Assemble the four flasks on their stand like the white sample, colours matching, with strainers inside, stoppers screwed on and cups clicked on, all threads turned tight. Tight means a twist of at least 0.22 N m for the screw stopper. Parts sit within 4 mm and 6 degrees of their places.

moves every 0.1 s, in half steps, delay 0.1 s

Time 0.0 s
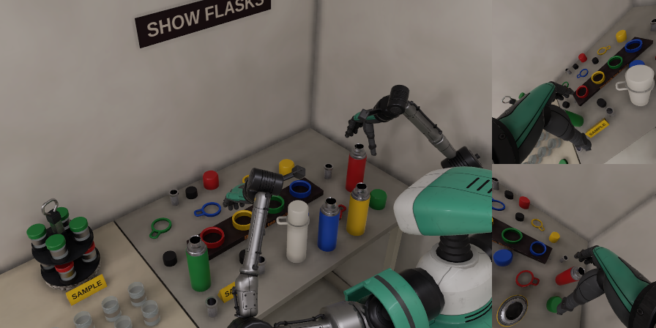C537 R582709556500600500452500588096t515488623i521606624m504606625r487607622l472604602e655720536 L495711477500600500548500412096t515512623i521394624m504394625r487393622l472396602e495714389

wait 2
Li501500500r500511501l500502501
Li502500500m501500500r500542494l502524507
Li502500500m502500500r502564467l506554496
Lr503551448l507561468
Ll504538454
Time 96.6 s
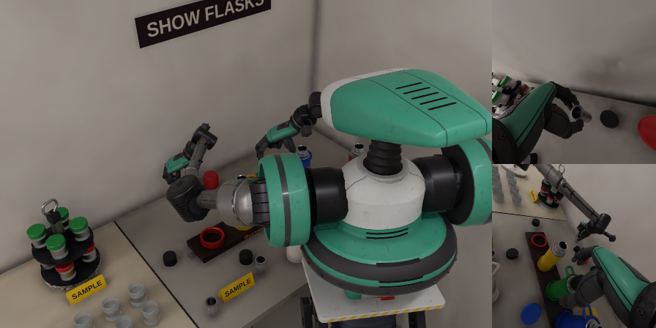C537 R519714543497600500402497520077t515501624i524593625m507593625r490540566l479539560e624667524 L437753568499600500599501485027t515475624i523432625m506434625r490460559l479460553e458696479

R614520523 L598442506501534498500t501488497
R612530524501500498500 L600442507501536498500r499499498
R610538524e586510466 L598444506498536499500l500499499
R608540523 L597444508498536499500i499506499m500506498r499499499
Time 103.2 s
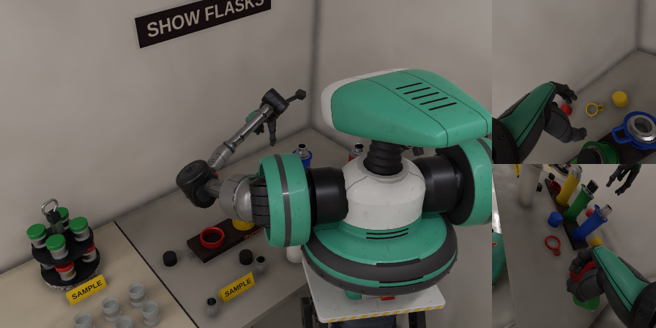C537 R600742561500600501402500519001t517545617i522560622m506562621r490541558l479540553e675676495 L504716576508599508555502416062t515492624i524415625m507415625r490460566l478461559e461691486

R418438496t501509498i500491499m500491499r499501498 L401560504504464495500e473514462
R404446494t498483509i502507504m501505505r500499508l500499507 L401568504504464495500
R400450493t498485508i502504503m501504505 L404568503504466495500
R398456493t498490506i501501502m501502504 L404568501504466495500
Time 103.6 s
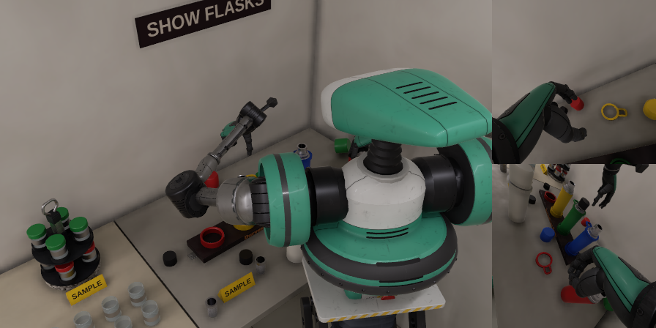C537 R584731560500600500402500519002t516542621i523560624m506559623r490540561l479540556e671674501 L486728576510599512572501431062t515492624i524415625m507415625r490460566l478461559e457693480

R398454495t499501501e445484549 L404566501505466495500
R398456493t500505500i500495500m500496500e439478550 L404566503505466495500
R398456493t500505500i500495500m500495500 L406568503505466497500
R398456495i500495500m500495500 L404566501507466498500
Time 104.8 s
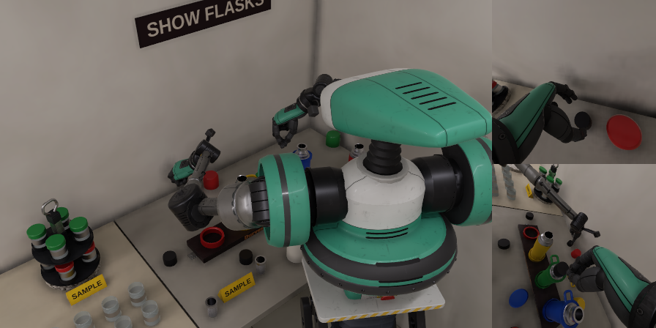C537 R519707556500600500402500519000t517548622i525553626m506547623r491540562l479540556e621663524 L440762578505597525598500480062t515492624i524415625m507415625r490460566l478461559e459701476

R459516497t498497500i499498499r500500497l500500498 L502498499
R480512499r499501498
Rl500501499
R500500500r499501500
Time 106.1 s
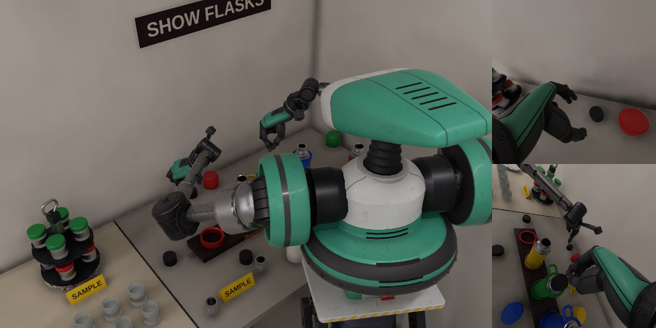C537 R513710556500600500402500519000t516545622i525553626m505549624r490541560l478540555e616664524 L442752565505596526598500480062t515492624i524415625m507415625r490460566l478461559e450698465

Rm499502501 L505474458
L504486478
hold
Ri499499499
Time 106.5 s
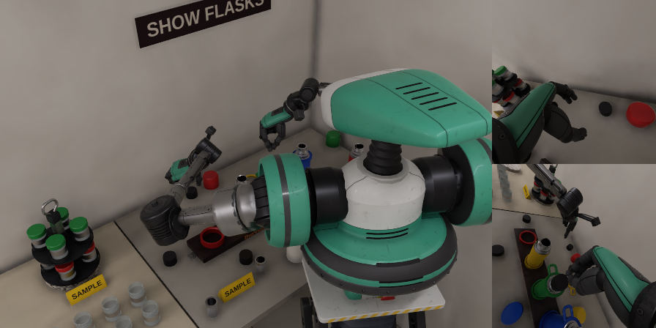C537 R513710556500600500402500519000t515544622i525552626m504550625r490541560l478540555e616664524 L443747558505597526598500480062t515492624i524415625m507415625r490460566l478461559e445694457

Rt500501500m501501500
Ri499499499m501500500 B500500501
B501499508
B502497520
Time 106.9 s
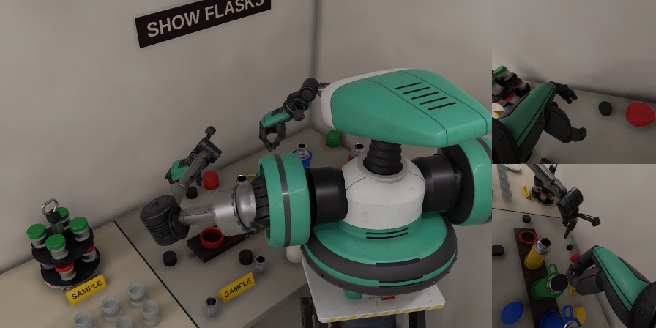C537 R513710556500600500402500518000t515544622i524552625m505551625r490541560l478540555e616664524 L443747557505597525598500481062t515492624i524415625m507415625r490460566l478461559e445694457

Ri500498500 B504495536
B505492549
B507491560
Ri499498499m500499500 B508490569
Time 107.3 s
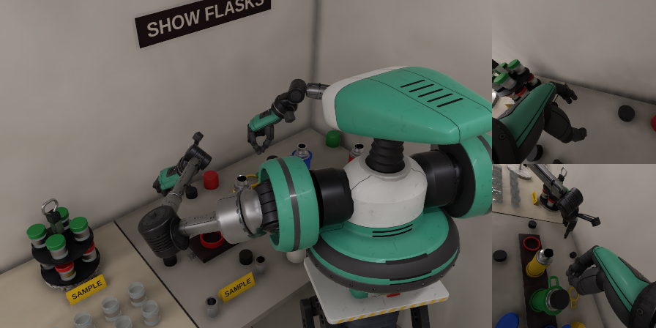C537 R503710552500600500400500508000t515544622i524552626m505551625r490541560l478540555e610664530 L433747546502597526600500491062t515492624i524415625m507415625r490460566l478461559e446694448

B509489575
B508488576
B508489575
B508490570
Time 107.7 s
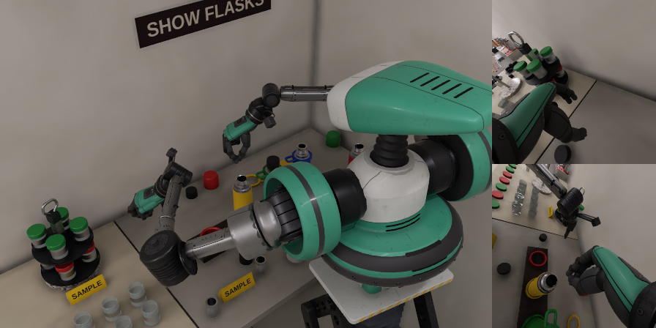C537 R482710539500600500401500484000t515544622i524552625m505550625r490541560l478540555e590664544 L416747516496597526599500515062t515492624i524415625m507415625r490460566l478461559e453694422

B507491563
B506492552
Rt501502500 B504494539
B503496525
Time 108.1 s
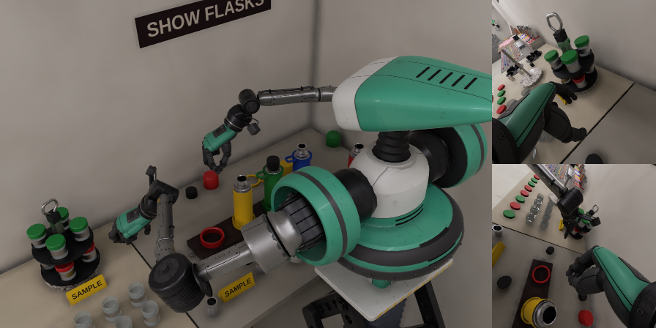C537 R471710528500600500405500468000t515544622i524552625m505550625r490541560l478540555e576664550 L409747495492597525595500531062t515492624i524415625m507415625r490460566l478461559e460694408

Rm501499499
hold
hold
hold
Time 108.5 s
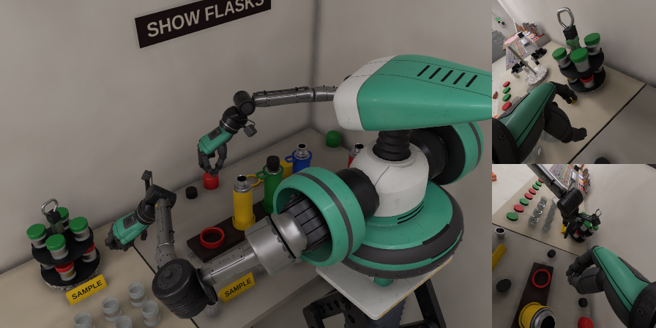C537 R469710526500600500406500467000t516544623i524552625m506551625r490541560l478540555e574664550 L408747492492597525595500532062t515492624i524415625m507415625r490460566l478461559e461694407

R509500511502504501500t500501500i499498500m500499500
R522502525504506501500t499488502i501510501m500511502r500500502l500500501
R536502541508510502500t499468503i501528502m500530503r500498503l500500502
R547504554510516503500t500459501i501535501m500535501r500498504
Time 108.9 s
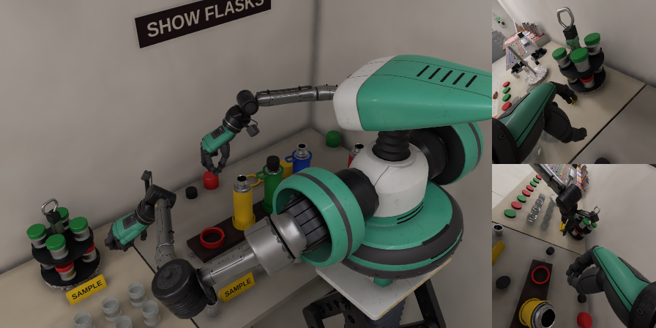C537 R473710531499600503404500471014t515533625i525563627m506562627r490541562l478540556e579664553 L408747492492597525595500532062t515492624i524415625m507415625r490460566l478461559e461694407

R560506568512520503500t500467499i500529498m500531498l500500502
R568508577512522503500i499517497r500500502e581486530
R571506582514522502500t499494499l500500502
R572506584514524502500r500501501
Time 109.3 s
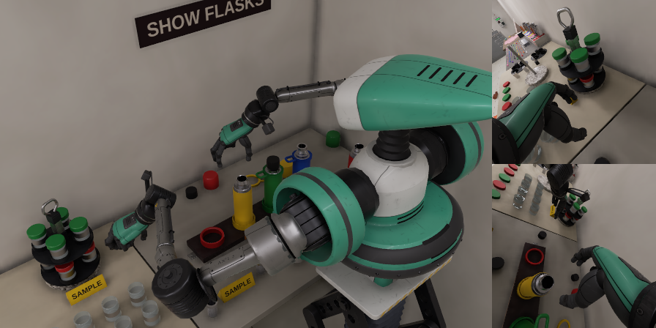C537 R485711544497599511401499484076t515501624i524592625m506592625r490539565l478540557e591662558 L408747492492597525595500532062t515492624i524415625m507415625r490460566l478461559e461694407

R572510584515524500500r500501501
R572510584515524500500l501499501
R570512584516522500500r500500501e569492506
R571516582515522498500
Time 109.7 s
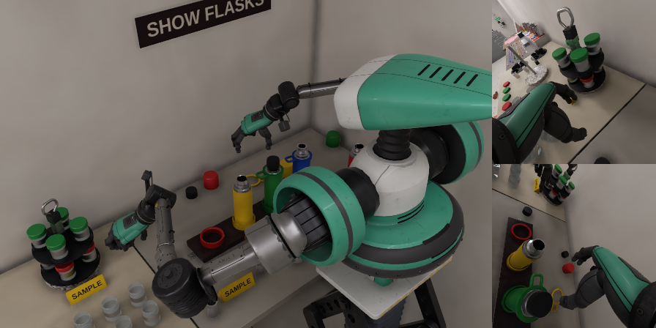C537 R502714565500597523400499503077t515501624i524594625m506593625r490540566l479540559e610661561 L408747492492597525595500532062t515492624i524415625m507415625r490460566l478461559e461694407

R569518581515524498500
R569518583515524498500
R569522583516524496500
R570524584516522496500
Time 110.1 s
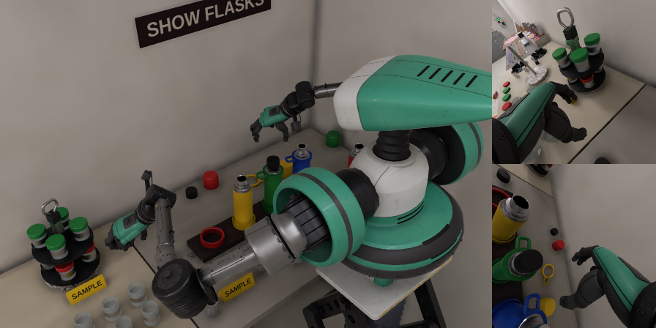C537 R515717580505595532402499517077t515501624i524594625m506593625r490540566l479539559e619662561 L408747492492597525595500532062t515492624i524415625m507415625r490460566l478461559e460694407

R569528581514522495500e539504494
R567532581514522495500
R567532581514524495500
R567536581514524495500
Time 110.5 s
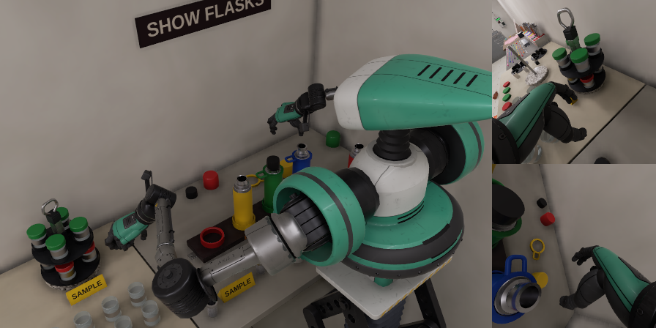C537 R530723597513591540406499533077t515501624i524594625m506593625r490540566l479539559e628663560 L408747492492597525595500532062t515492624i524415625m507415625r490460566l478461559e461694407

R567534581514522494500
R565534580514522494500
R565534580514522494500e504506499
R567534581512522493500
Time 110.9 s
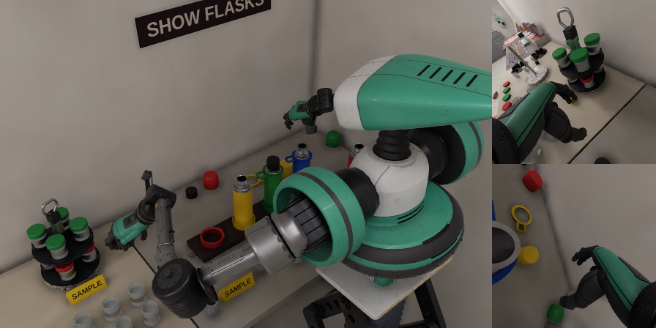C537 R544730614524586545412499548077t515501624i524594625m506593625r490540566l479539559e633667559 L408747492492597525595500532062t515492624i524415625m507415625r490460566l478461559e461694407

R565534582513522491500
R565538580513522491500
R564544578513522491500
R562548577513522491500
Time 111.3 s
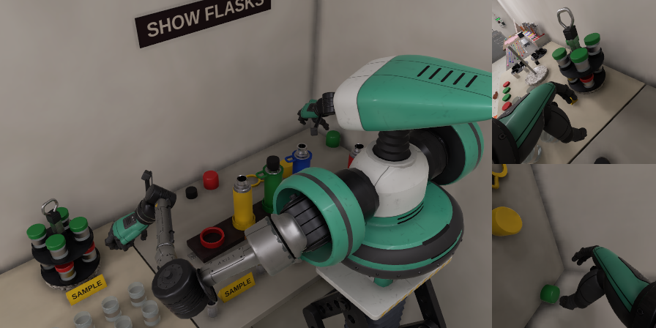C537 R559738631537580547421500562077t515501624i524594625m506593625r490540566l479539559e633669559 L408747492492597525595500532062t515492624i524415625m507415625r490460566l478461559e460694407

R560550577511522491500
R559550574510520492500e461524506
R552548566508518492500
R544544558508514494500
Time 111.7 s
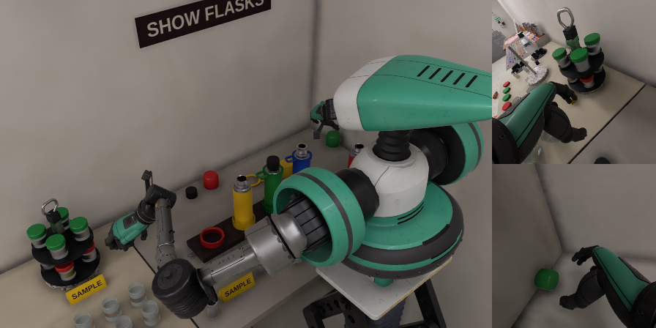C537 R572748647549574546432500573077t515501624i524594625m506593625r490540566l479539559e627674560 L408747492492597525595500532062t515492624i524415625m507415625r490460566l478461559e460694407

R532538542505510495500
R522530527505508497500
R509516513
hold
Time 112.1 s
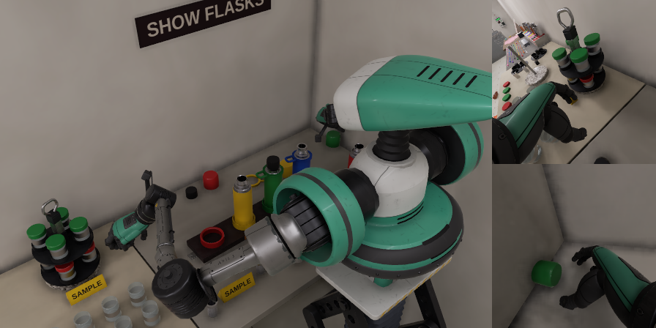C537 R579755655555571545438499578077t515501624i524594625m506593625r490540566l479539559e618680559 L408747492492597524595500532062t515492624i524415625m507415625r490460566l478461559e460694407

hold
hold
R501508498501500498500
R501516498t500502500i500497500m500498500
R499528498
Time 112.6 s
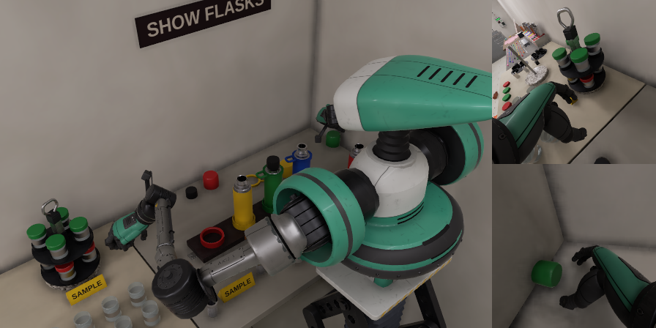C537 R579756655555571545437499578077t515501624i524594625m506593625r490540566l479539559e618681559 L408747492492597525595500532062t515492624i524415625m507415625r490460566l478461559e460694407

R499534498m500498500
R501540498
R499538498t500505500i500496500m500497500
R499534498t500507500i500493500m500495500
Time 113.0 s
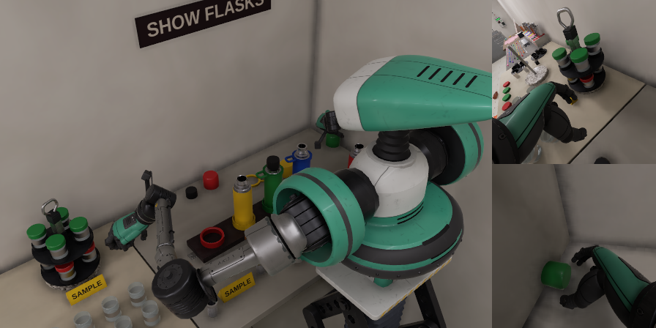C537 R579763655555570545437499578073t515502624i524591625m506591625r490540566l479539559e615685558 L408747492492597525595500532062t515492624i524415625m507415625r490460566l478461559e460694407

R500526500t500507500m500495500
R500518500t500506500i500494500m500495500
R500508500t500506500i500494500m500495500
Ri500494500m500495500
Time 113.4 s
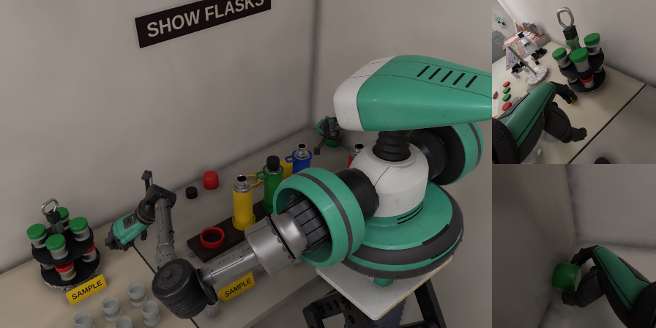C537 R579769655555570545437499578058t515510624i524583625m506585625r490540566l479539559e611689557 L408747492492597525595500532062t515492624i524415625m507415625r490460566l478461559e460694407

R500500500t500505500i500495500m500495500
Rt500499500i499500500m500495500
Rm500495500
Rt501509500i499496500m500497499r500500499
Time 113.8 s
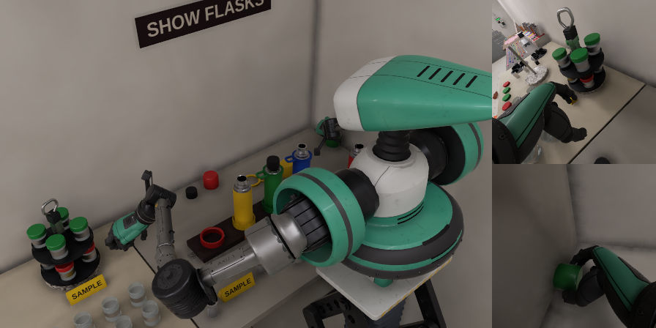C537 R579769655555570545437499578054t515511624i524580625m506580625r490540566l479539559e611689557 L408747492492597525595500532062t515492624i524415625m507415625r490460566l478461559e460694407

Rt502524497i499489499m500492498r500500497l500500498
R500498500t503535492i499484497m500487496
R499488498t503535491i499483497m500484496r500500497l501500497
R497472495t503535491i499481497m500482495r500500497
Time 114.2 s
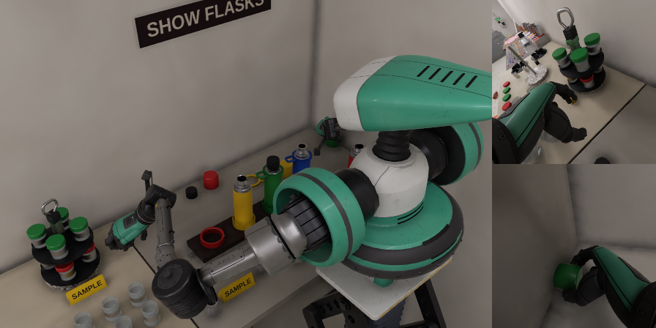C537 R578769655555570545437499578050t515514624i524579625m506580625r490540564l479539558e611689557 L408747492492597525595500532062t515492624i524415625m507415625r490460566l478461559e460694407

R493452488r500500497l501501498e530460512
R487436478498498499500r500500497l500500498
R477422463498496499500r500500497l500500498
R469414448500496500500
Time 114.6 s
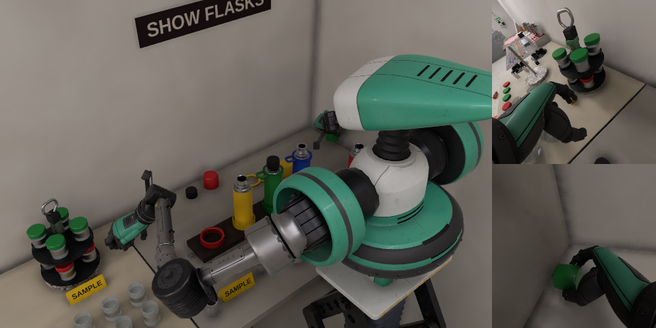C537 R576758651555570545437500577049t515514624i525578625m507579625r490540560l479540555e617682559 L408747492492597524595500532062t515492624i524415625m507415625r490460566l478461559e460694407

R462408442500494500500r500501497l500501498
R461408439498494499500
R459410437498494499500
R458412435500494500500r499501499l500501498e518462501
